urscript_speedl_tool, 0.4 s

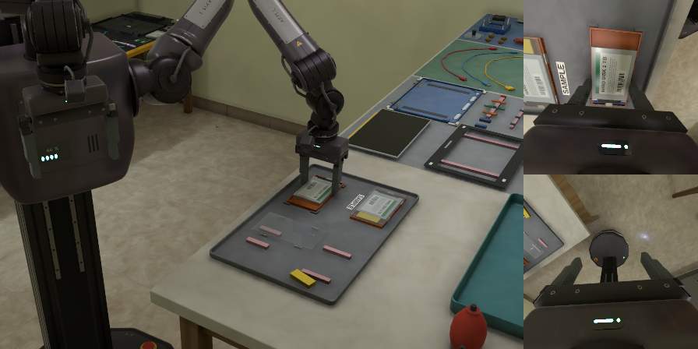R -281 476 879, 0 100 0, -86 0 -52, 110. L 141 760 1298, 0 100 0, -84 0 54, 69. Base. Camera 785, 0 49 87, 100 -1 0

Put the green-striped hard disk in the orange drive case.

speedl(in_tool([0.000, 0.000, 0.000, 0.00, 0.00, 0.00]), a=5) # right
rq_move(0) # right
speedl(in_tool([0.000, 0.000, 0.000, 0.00, 0.00, 0.00]), a=5) # left
rq_move(60) # left
set_base([0.000, 0.000, 0.000])
